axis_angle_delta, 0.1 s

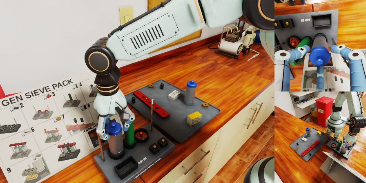R 453 332 161, 1 -1 -100, 64 77 0, 57, tips 0 -37 146, 32 18 146, -31 18 146. Base. Camera 98 545 570, 62 -56 -55, -68 -73 -2

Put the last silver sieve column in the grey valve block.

position: 0.0 0.0 0.5; gripper: 5.9; thumb: 0.0 -0.2 0.0; index: 0.3 0.1 0.0; middle: -0.2 0.1 0.0
base: 0.0 0.0 0.0
